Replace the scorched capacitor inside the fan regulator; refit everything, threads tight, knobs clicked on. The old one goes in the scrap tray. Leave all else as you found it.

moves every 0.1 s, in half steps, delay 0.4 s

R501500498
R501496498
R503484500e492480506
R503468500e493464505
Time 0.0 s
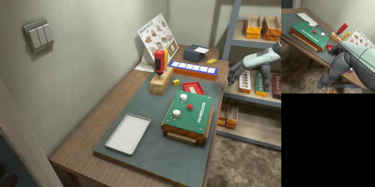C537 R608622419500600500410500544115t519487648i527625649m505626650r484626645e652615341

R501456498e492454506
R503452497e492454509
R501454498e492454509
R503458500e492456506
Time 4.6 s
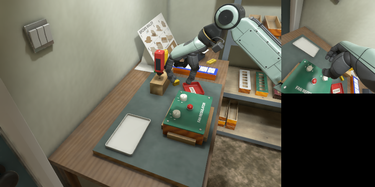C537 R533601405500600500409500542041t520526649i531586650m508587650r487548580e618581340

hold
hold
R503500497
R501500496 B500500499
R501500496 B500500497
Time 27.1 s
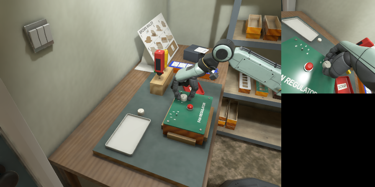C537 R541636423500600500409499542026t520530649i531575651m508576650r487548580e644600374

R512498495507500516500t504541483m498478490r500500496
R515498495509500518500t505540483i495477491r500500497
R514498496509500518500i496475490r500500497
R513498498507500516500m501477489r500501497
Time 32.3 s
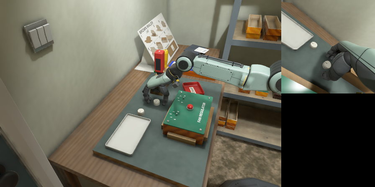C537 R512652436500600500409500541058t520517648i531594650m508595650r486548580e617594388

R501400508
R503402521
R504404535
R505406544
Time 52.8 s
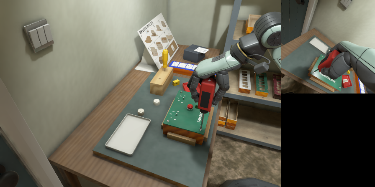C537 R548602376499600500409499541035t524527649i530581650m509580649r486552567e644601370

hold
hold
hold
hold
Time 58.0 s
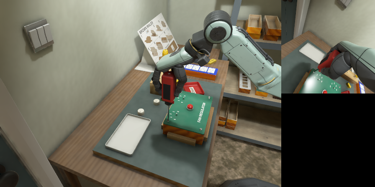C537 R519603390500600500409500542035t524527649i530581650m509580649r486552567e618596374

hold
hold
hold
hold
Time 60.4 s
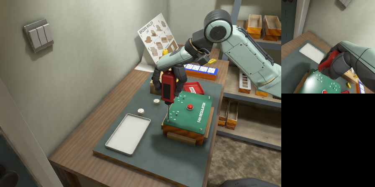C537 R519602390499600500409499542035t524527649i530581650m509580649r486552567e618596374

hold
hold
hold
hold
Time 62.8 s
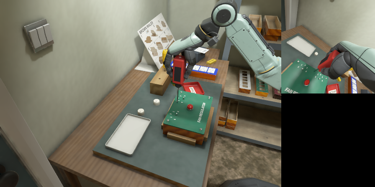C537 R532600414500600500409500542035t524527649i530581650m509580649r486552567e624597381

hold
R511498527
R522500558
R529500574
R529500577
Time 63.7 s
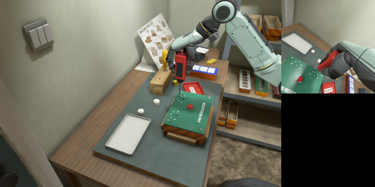C537 R537601425500600500409500542035t524527649i530581650m509580649r486552567e625597384

R501506498
R500506497
R498504499
R500506500
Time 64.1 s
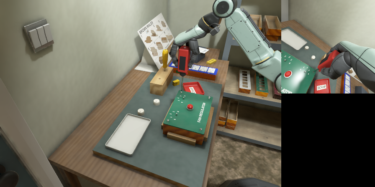C537 R541601437500600500409500542035t524527649i530581650m509580649r486552567e626596389

hold
hold
hold
R499502502
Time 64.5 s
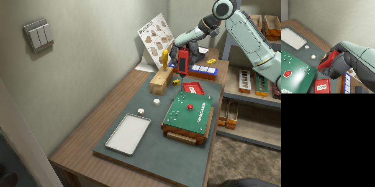C537 R541603437500600500409500542035t524527649i530581650m509580649r486552567e626596388

R496502502
R498502499
R498502496
R501502496
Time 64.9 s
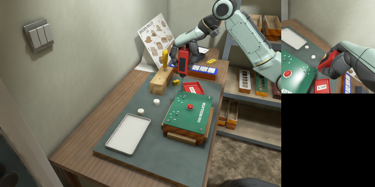C537 R541603437500600500409500542035t524527649i530581650m509580649r486552567e627596388

R505502497
R506502500
R506502502
R505502504
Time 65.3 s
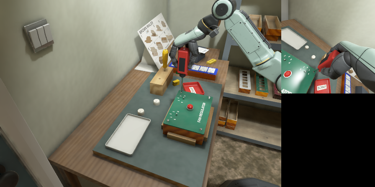C537 R541603437500600500409500542035t524527649i530581650m509580649r486552567e626596388

R500502506
R497502503
R496502502
R494502500
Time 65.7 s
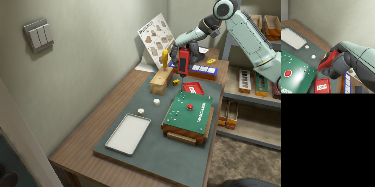C537 R542603437500600501409500542035t524527649i530581650m509580649r486552567e627597387

R496502499
R498502499
R501502498
hold
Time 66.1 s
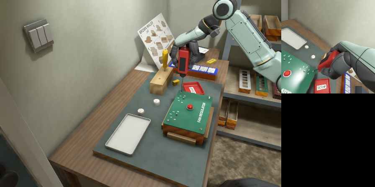C537 R541603438500600500409500542035t524527649i530581650m509580649r486552567e627596388

hold
hold
hold
R500506500
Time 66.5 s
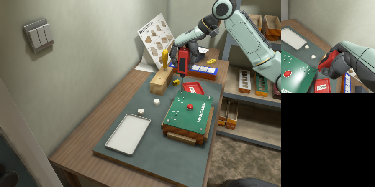C537 R541603437500600500409500542035t524527649i530581650m509580649r486552567e626596388

R500512500
R501516498
R500518500
R500520500
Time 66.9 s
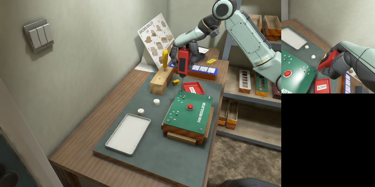C537 R541603437500600500409500542035t524527649i530581650m509580649r486552567e627596388

hold
hold
hold
hold
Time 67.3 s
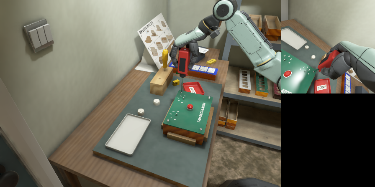C537 R541603437499600501409499542035t524527649i530581650m509580649r486552567e627597388

hold
hold
hold
hold
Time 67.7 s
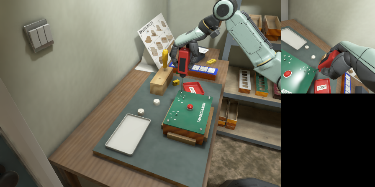C537 R541603437499600501409499542035t524527649i530581650m509580649r486552567e627597388

hold
R499522502
hold
R500522500
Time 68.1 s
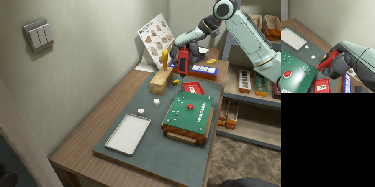C537 R541603437499600501409499542035t524527649i530581650m509580649r486552567e627597388

hold
hold
hold
hold
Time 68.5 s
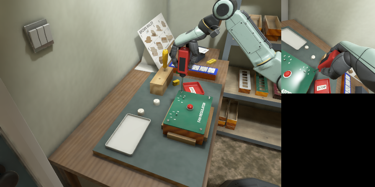C537 R541603437500600501409499542035t524527649i530581650m509580649r486552567e626596388

hold
hold
hold
hold
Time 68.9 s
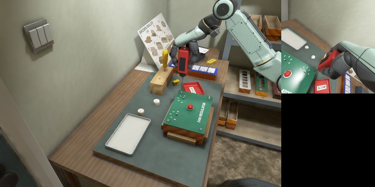C537 R541603437499600501409499542035t524527649i530581650m509580649r486552567e626596388

hold
hold
hold
hold
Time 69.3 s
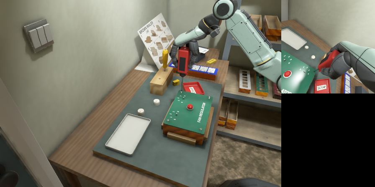C537 R541602437499600501409499542035t524527649i530581650m509580649r486552567e626596388

hold
R500524500
hold
hold
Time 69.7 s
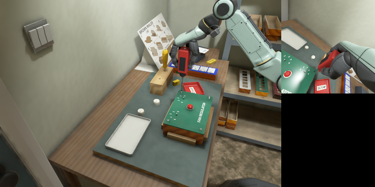C537 R541602437499600501409499542035t524527649i530581650m509580649r486552567e626596388

hold
hold
hold
hold
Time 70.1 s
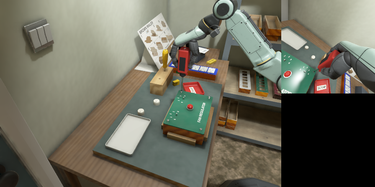C537 R541602437499600501409499542035t524527649i530581650m509580649r486552567e626596388

hold
R502522501
hold
hold
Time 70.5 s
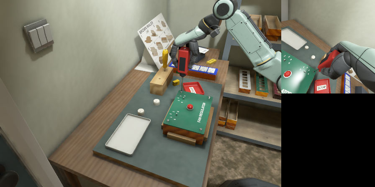C537 R541602437499600501409499542035t524527649i530581650m509580649r486552567e626596388

hold
hold
hold
hold
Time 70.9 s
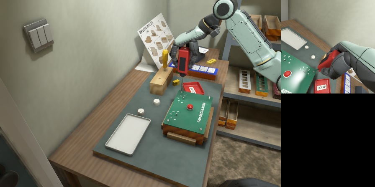C537 R541602437500600501409499542035t524527649i530581650m509580649r486552567e626596388

hold
hold
hold
hold
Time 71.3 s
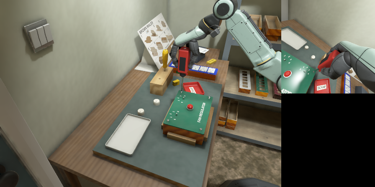C537 R541602437499600501409499542035t524527649i530581650m509580649r486552567e626596388

hold
hold
R500510500
R500500500
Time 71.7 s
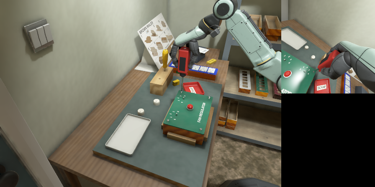C537 R541602437499600501409499542035t524527649i530581650m509580649r486552567e626596388

R499494502
R500486500
R500482500
R497482503
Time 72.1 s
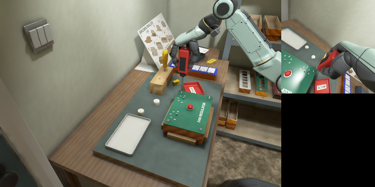C537 R541602437500600500409500542035t524527649i530581650m509580649r486552567e626596388

R479482522500498500500
R457484545500496500500
R439490566500494500500
R430496577500492500500
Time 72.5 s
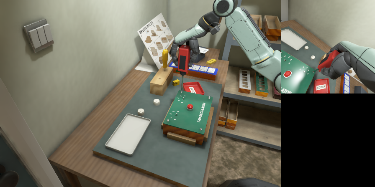C537 R541600437500600500409500542035t524527649i530581650m509580649r486552567e625596389

R428500578500492500500
R432500574502494501500
R445502561
R460506544500498503500
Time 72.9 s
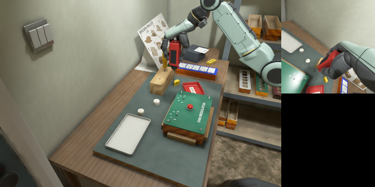C537 R531598449501600500408501539035t524527649i530581650m509580649r486552567e617592397

R478504523
hold
hold
hold
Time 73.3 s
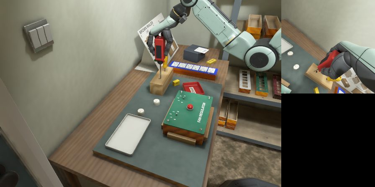C537 R517599464501600500406501535035t524527649i530581650m509580649r486552567e605582408

hold
hold
R511504512502500501500
R517508520
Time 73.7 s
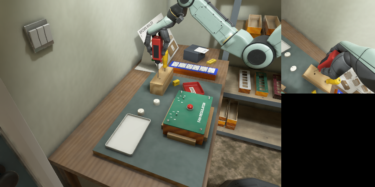C537 R515599465501600500406501534035t524527649i530581650m509580649r486552567e603580410

R514508514
R505508504
R501508498
R500508497
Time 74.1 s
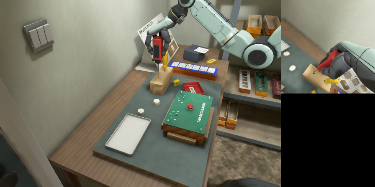C537 R516600467500600501406500535035t524527649i530581650m509580649r486552567e604581410

R500508500
R502508501
hold
R500500500
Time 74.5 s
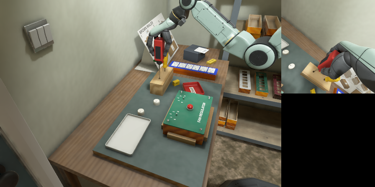C537 R518602468500600501406500534035t524527649i530581650m509580649r486552567e606582410

hold
hold
R501520498
R501542498
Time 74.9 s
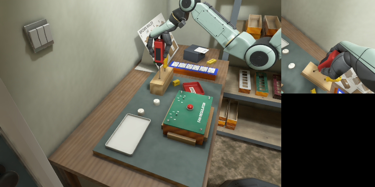C537 R518604468500600500406500534035t524527649i530581650m509580649r486552567e606582410

R500548500
R500542500
R500536500
R500528500
R500514500
